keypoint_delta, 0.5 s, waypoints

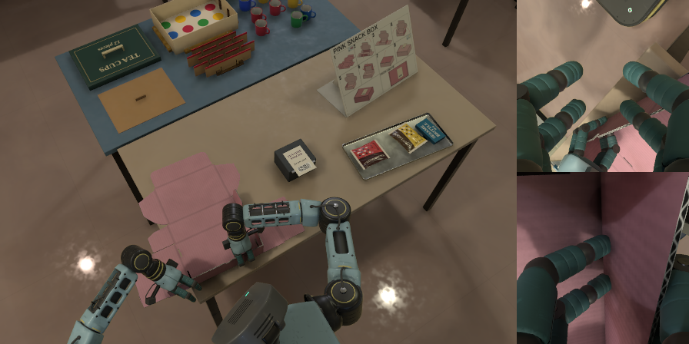R -84 1438 545, 9 97 -21, 42 -23 -88, 0, tips 18 0 128, 19 13 130, -19 13 130, -19 1 127. L -237 1344 403, 57 80 -18, -70 59 40, 31, tips 19 23 131, 19 -23 131, -19 -23 131, -19 23 131. Base. Camera 2224, -2 85 52, 100 2 0

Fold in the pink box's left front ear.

R499508499502500500502500500t500516490i500472484m500471483r500520486 L438575429551463571536450623i500500500m500500500r500500500 B500500500
